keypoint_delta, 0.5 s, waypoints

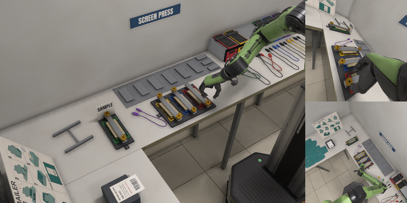R 276 1031 1092, 1 100 -1, -95 1 30, 34, tips 15 22 124, 24 71 125, 6 71 126, -10 40 66. Base. Camera 1128, 0 70 71, 100 1 0

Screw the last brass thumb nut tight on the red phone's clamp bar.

R499417500506500498497500501t500500500i500501500m500501500r500500499 B500500500
